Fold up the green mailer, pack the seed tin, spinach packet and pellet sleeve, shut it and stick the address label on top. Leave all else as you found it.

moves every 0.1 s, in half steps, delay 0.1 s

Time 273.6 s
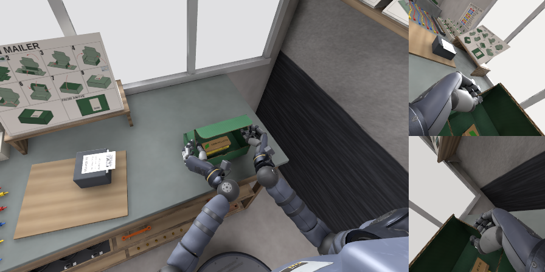C554 R556668384435517574575500566018t516533623i522566625m504566625r488563621l473567609e621686278 L505667365496516599600500504000t516456623i522443625m505442624r488443620l473445609e490678254

R513500470t499495501m500505501r500504501l500503500
R519496464i500499500m500501500
R525494471498496499500t500497500i501499500r500503500l500503500
R541492504494480492500e594472529
R554486540488462485500t500498500e647440584 Lt503468481i497525488m500504498r500502499
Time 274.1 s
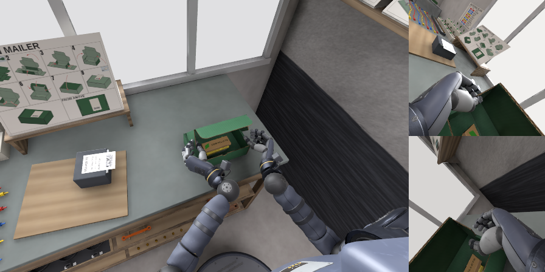C554 R562667378431521569571499571029t515525624i521569626m504569625r488569622l473571609e633684275 L505667364497516599600500503000t516456623i522443625m505442624r488443620l473445609e490678254

R552476563484454479500t500498500m500501500r500502500e652408615
R540464573483458475500e633378634
R529456580481464470500e600362637
R515446590482474462500e539386628
R502438592484478454500t500499500i500502500m500501500r500501500l499502500e483426615
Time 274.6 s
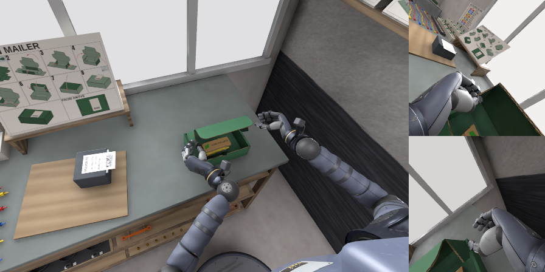C554 R571659394420545539543499590031t515524624i521569626m504570625r488571622l473572609e661660303 L505667364496516599600500504000t516456623i522443625m505442624r488444620l473445609e490678254

R487442566493470453500e474438591
R478454532503458455500t500498500i500503500m500502500r500502500l500503500e487436567
R476464508511452457500
R475470498514450460500t500497500i500502500m500502500r500502500l500502500
R474476491513448462500
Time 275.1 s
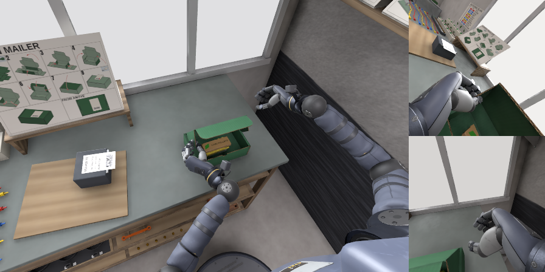C554 R567647405437577514505486599035t515522624i521573626m504572625r488573622l473575609e657641325 L505667364496516599600500504000t516456623i522443625m505442624r488444620l473445609e490678254

R470476487515448465500t500497500i500502500m500502500r500502500l500502500
R471476486515448465500m500502500
R471478486515448463500t500497500i500502500m500503500r500503500l500503500
R468478482515448463500 Lm500503499
R463478478515450463500t500497500i500503500m500503500r500503500l500503500
